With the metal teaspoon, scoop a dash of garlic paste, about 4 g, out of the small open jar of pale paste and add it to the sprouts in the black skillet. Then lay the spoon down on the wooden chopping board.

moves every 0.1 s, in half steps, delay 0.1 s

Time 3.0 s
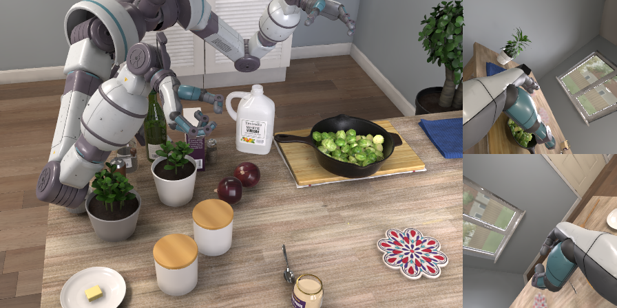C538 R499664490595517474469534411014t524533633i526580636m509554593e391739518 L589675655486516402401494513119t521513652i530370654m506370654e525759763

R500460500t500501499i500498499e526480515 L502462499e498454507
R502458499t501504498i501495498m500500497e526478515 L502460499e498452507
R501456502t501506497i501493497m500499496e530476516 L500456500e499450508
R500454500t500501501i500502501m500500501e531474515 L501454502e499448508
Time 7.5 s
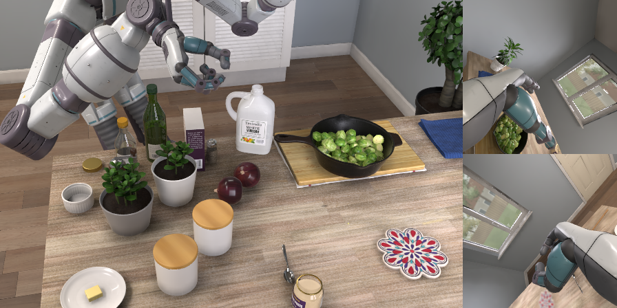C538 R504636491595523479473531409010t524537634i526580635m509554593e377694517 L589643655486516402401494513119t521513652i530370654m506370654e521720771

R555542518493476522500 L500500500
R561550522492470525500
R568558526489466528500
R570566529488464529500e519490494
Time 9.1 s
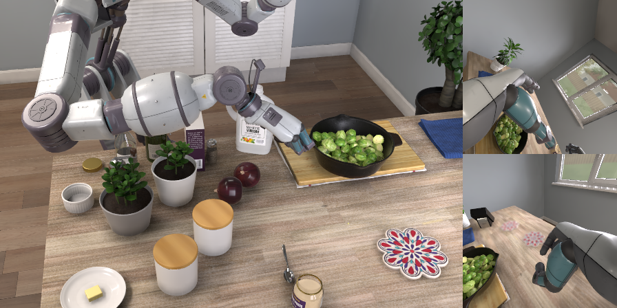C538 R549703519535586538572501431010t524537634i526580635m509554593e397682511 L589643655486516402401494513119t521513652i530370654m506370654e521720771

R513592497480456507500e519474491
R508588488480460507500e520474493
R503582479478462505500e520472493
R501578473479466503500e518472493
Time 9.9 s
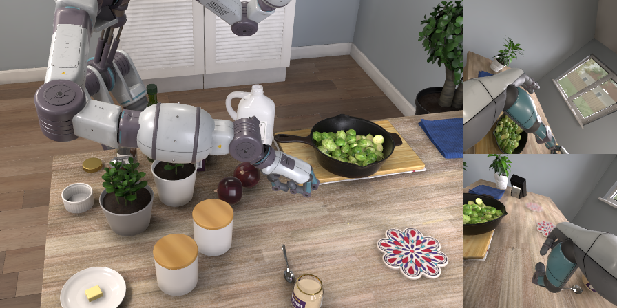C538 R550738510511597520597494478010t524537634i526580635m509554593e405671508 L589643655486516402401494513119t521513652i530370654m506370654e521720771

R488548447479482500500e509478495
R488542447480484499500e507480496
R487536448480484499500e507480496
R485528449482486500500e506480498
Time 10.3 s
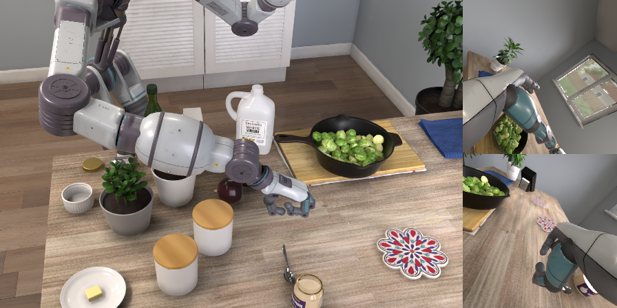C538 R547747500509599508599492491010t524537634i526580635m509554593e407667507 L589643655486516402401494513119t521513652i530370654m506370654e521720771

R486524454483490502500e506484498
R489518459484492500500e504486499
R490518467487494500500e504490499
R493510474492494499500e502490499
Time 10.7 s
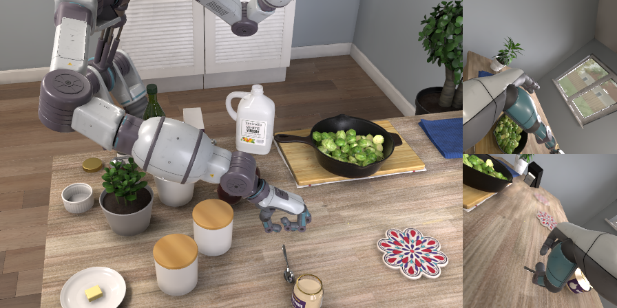C538 R545752489509600496600491500010t524537634i526580635m509554593e409663507 L589643655486516402401494513119t521513652i530370654m506370654e521720771

R494508481494496500500e502494499
R497504490
R499500496497500500500
hold
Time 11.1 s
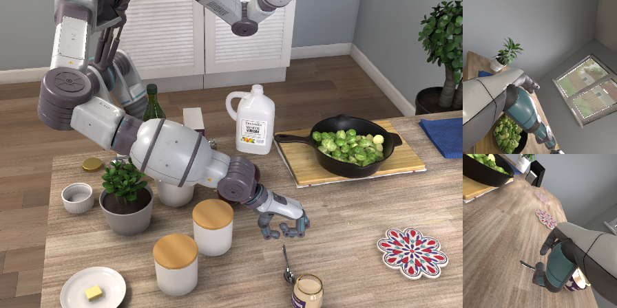C538 R543754485509599492600491503010t524537634i526580635m509554593e409662506 L589643655486516402401494513119t521513652i530370654m506370654e521720771

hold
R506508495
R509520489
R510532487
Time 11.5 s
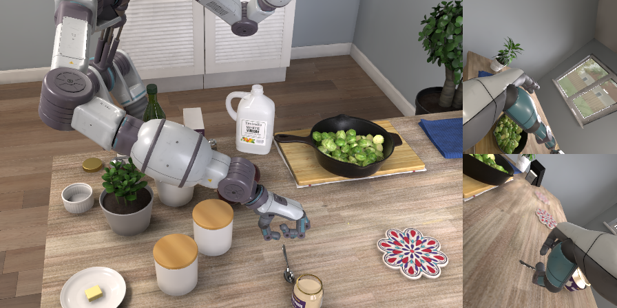C538 R544755484509599491600491503010t524537634i526580635m509554593e409662506 L589643655486516402401494513119t521513652i530370654m506370654e521720771

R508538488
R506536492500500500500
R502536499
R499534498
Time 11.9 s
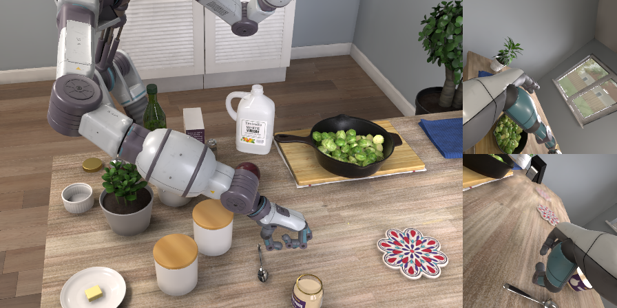C538 R546762482509599492600491504010t524537634i526580635m509554593e413667508 L589643655486516402401494513119t521513652i530370654m506370654e521720771

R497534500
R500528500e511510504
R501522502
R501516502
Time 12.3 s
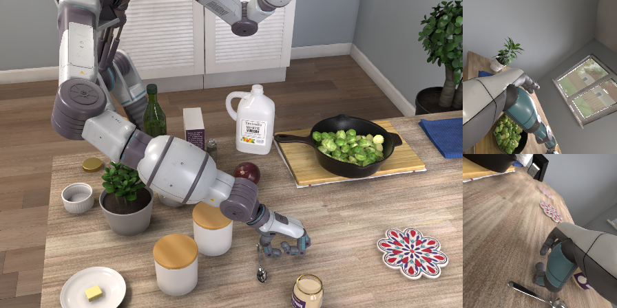C538 R545769482509599492600491504010t524537634i526580635m509554593e415671509 L589643655486516402401494513119t521513652i530370654m506370654e521720771

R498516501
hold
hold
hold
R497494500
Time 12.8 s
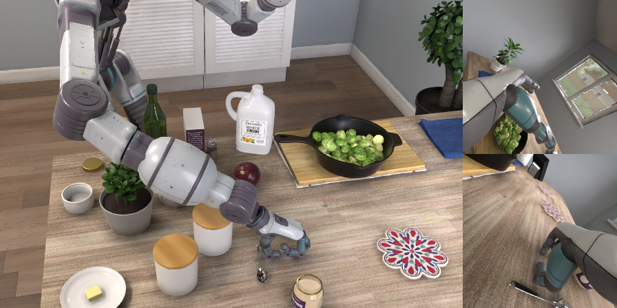C538 R545770482509599492600491503009t524537633i526580635m509554593e416672509 L589643655486516402401494513119t521513652i530370654m506370654e521720771

R493482498
R482466497506500500500
R467462499513498500500
R449474499524496500500
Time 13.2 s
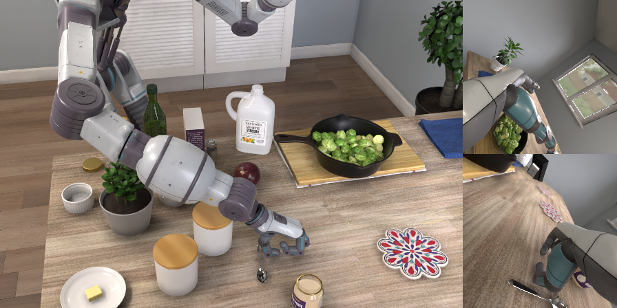C538 R544767482508599493600492503010t524537633i526580635m509554593e413670509 L589643655486516402401494513119t521513652i530370654m506370654e521720771

R435492498531496502500
R435504495533496501500e460518500
R446510496528496502500e474520504
R469518498518496500500e490522506
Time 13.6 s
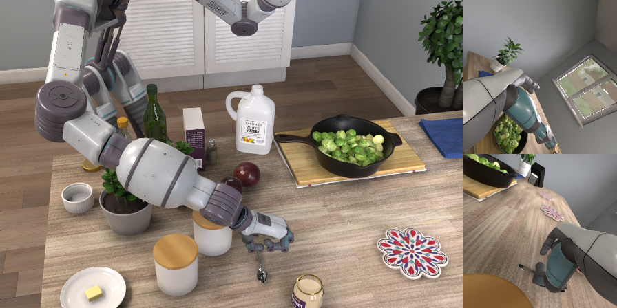C538 R532764483508599511600491505010t524537633i526580635m509554593e403672508 L589643655486516402401494513119t521513652i530370654m506370654e521720771

R489524502508498501500
R498528501
R500524500
R500518500
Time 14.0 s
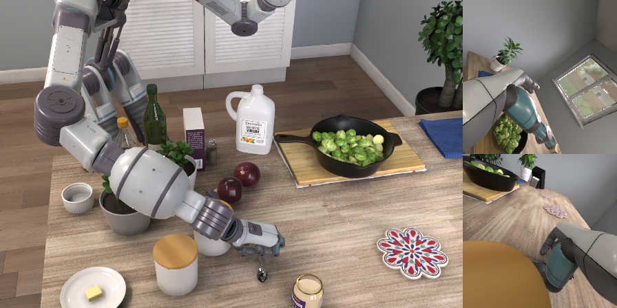C538 R528767483508598520599491506010t524537633i526580635m509554593e403676509 L589643655486516402401494513119t521513652i530370654m506370654e521720771

R500512500
hold
hold
hold
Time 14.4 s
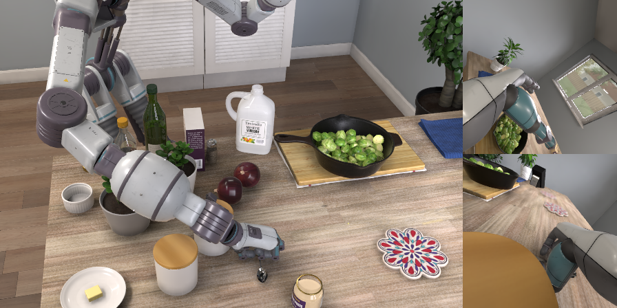C538 R527770483507598520599492505009t524537633i526580635m509554593e403677510 L589643655486516402401494513119t521513652i530370654m506370654e521720771

hold
Rt499503501i500498500
Rt500506501i501495500
hold
Rt500504500i501495500
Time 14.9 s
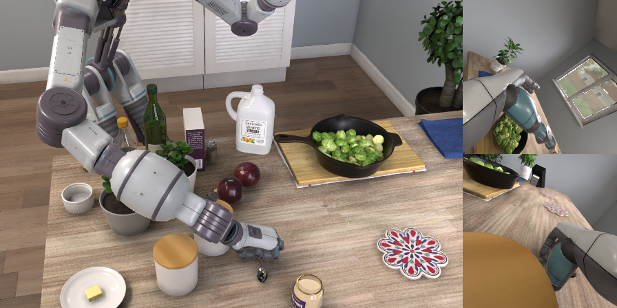C538 R527770483507598519600492505005t524540633i526577635m509554593e403677510 L589643655486516402401494513119t521513652i530370654m506370654e521720771

Ri500495500
Ri500495500
Rt499502501i500495500
Rt500503501i501495500
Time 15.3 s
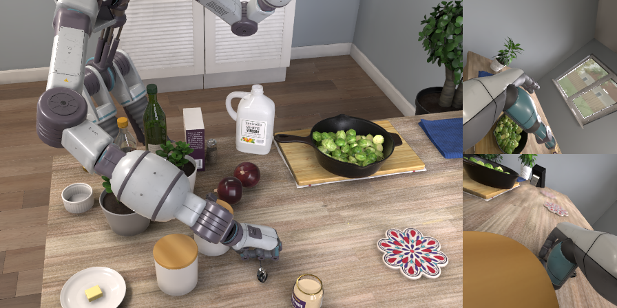C538 R527770483507598519600492505000t525543633i527571636m509554593e403677510 L589643655486516402401494513119t521513652i530370654m506370654e521720771

Ri501495500
Rt500504500
Rt500502499i500497498m500500499
Rt500502498m500500498
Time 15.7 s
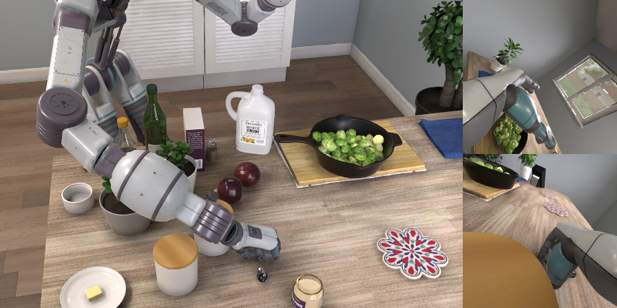C538 R527770483507598520600492505000t525545633i528567636m509554593e403677510 L589643655486516402401494513119t521513652i530370654m506370654e521720771

Rt500504498i501496497m500500497
R500502500m500500497
R500496500i501496499
R500488500
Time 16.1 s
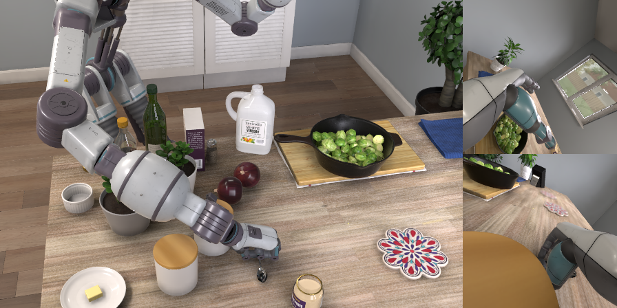C538 R527770483507598520600492505000t524546633i528567635m509554589e403677510 L589643655486516402401494513119t521513652i530370654m506370654e521720771

R500478500
R499458498t501505498i500496498m500500499
R500438497502502499500t501506498m500500497
R506420492507504499500m500500496e488462489
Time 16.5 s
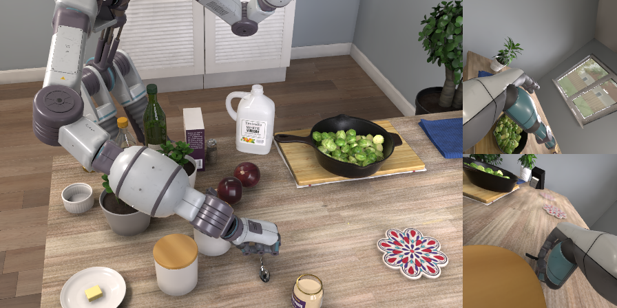C538 R527764483507598519599491505000t524546633i528566635m509554588e401675509 L589643655486516402401494513119t521513652i530370654m506370654e521720771

R514410488514508498500t501506497i501495497m500500496e497462490
R520404477521516497500t501507497i501494497m500500496e502470493
R526406472527522495500e507480496
R531412465532524494500t502508496i502493497m500501497e517486498
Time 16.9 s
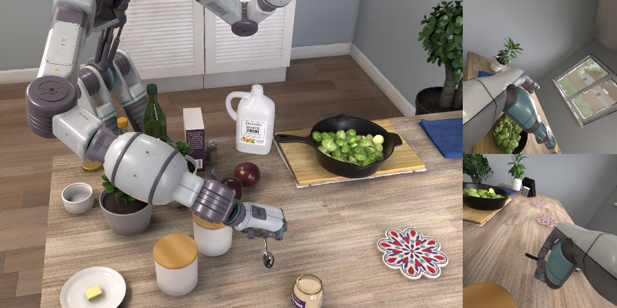C538 R531745480511595530599489496000t524546633i528566635m509554583e400668507 L589643655486516402401494513119t521513652i530370654m506370654e521720771

R535424464532524494500t502509495i502492496m500501497e526494499
R541434459530524492500m500501497e531500502
R543444458531524490500t501506497i500494497e535504504
R544452456529524488500t501504498i499496498m500500501
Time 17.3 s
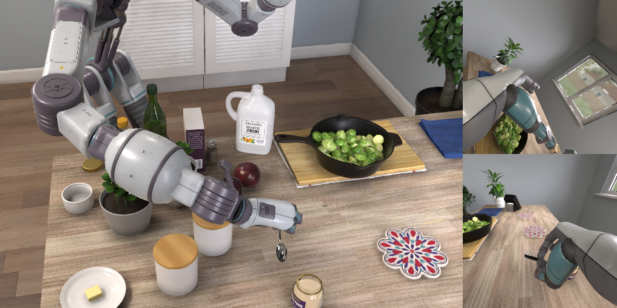C538 R539729473523585547596487476000t524547633i529566636m509556580e405666507 L589643655486516402401494513119t521513652i530370654m506370654e521720771

R543462458529526488500m500499504
R543470458528526486500m500499505
R543476458526526488500m500499505
R543480461525526486500e537536516
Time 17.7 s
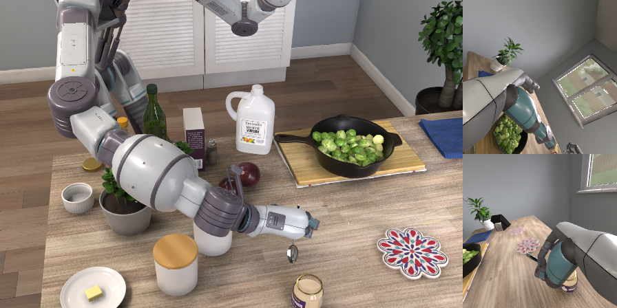C538 R548720464539571559589486457000t524549631i528564636m509554584e413669508 L589643655486516402401494513119t521513652i530370654m506370654e521720771

R542486463527528485500t500502500i501496498m500500502e533546519
R537498466527528485500t500503499i501496497e528550521
R532504470525526483500t500504499i501495497e524548522
R526516475521524485500e518546521
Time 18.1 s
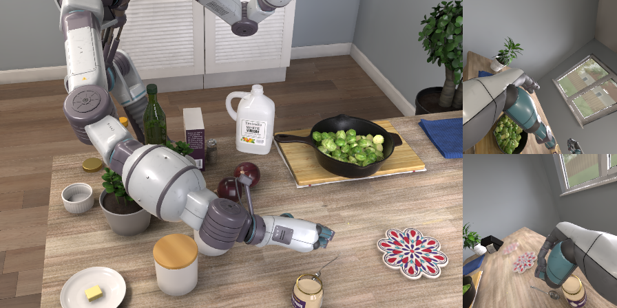C538 R557717457557554562578488439000t524549632i528564636m509554586e421677512 L589643655486516402401494513119t521513652i530370654m506370654e521720771

R520524483518520487500t501505499i501495497e513546521
R512526490512514490500t501503499i501496497m500500497e509538519
R506526498508510493500t500499500i500499499m500500496e502532514
R502512499i500500499m500500497
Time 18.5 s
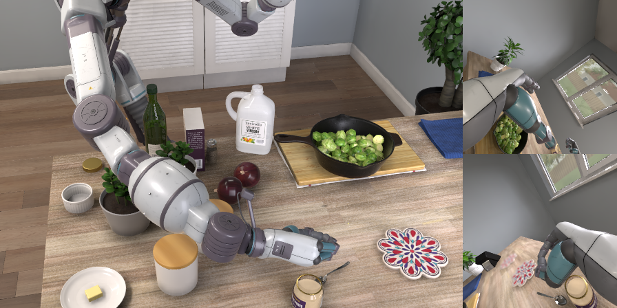C538 R561721453568541560569490428000t524550632i528564636m509554585e425685516 L589643655486516402401494513119t521513652i530370654m506370654e521720771

Rm500501500
Rm500500502
hold
hold
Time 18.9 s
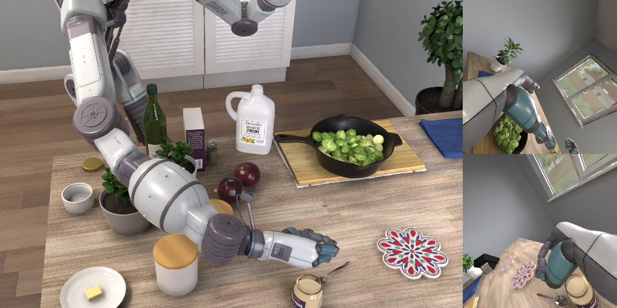C538 R561722453570541559568490427000t524548632i528565635m509555584e425687517 L589643655486516402401494513119t521513652i530370654m506370654e521720771

R503506503495500504500t500497501i500503500m500500502
R508510509492502509500t500492501i499510500m500501504
R514514517487504516500t500488503i498514500m500501505
R518520521481504521500t500491501m500500507
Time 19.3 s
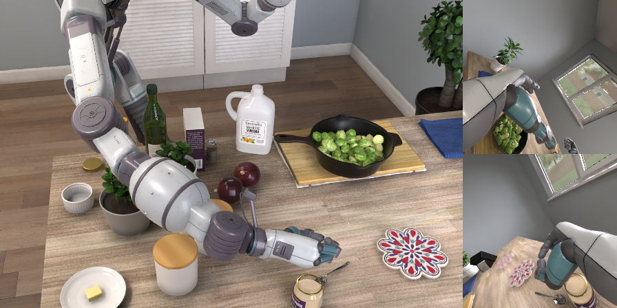C538 R562724454568546557567490427000t524544633i527571635m509555587e424687517 L589643655486516402401494513119t521513652i530370654m506370654e521720771

R524524524477504528500
R526528527475506529500
R526528527475506529500
R526530530474506531500
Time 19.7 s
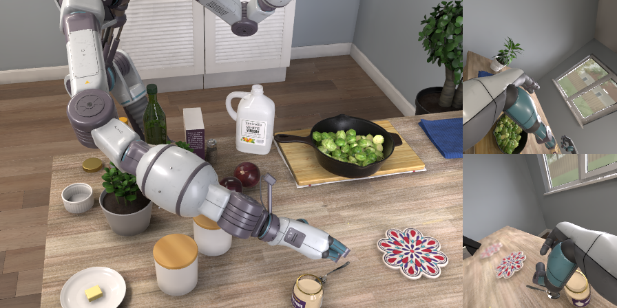C538 R566729458561564547567491426010t524537633i526580635m509555593e422680513 L589643655486516402401494513119t521513652i530370654m506370654e521720771

R528528529474506531500e529420485
R526530527474506531500
R526530527474506531500
R528532529474506531500
